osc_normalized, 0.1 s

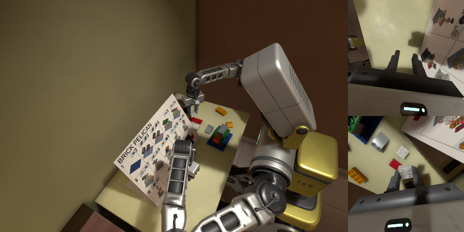R 461 -149 95, -3 10 -99, 62 78 6, 30. L 330 200 98, 0 0 -100, 99 -10 0, 33. Base. Camera 150 495 851, 38 -56 -73, -87 -49 -8

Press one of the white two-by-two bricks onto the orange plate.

[-0.096, 0.032, 0.030, -0.025, 0.003, -0.144, 1.00, 0.000, 0.000, 0.000, 0.000, 0.000, 0.000, 0.39, 0.000, 0.000, 0.000]
